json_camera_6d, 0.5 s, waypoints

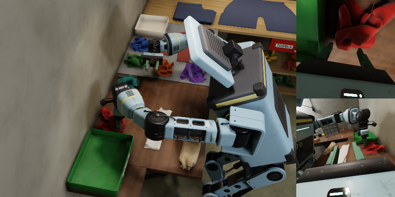R 19 -158 1973, -8 66 -75, -100 -8 3, 42. L -138 119 1870, -3 75 66, 19 -65 74, 76. Base. Camera 1387, 3 -75 -67
{"right": {"position": [0.019, -0.158, 1.973], "rotation": [0.037, -0.747, -0.664, -0.996, -0.079, 0.034], "gripper": 0.042}, "left": {"position": [-0.138, 0.119, 1.870], "rotation": [-0.981, -0.153, 0.123, 0.194, -0.647, 0.738], "gripper": 0.076}, "base": [0.000, 0.000, 0.000]}

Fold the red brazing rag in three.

{"right": {"position": [0.019, -0.159, 1.974], "rotation": [0.037, -0.745, -0.666, -0.996, -0.081, 0.034], "gripper": 0.042}, "left": {"position": [-0.139, 0.143, 1.891], "rotation": [-0.981, -0.153, 0.123, 0.193, -0.646, 0.738], "gripper": 0.076}, "base": [0.000, 0.000, 0.000]}
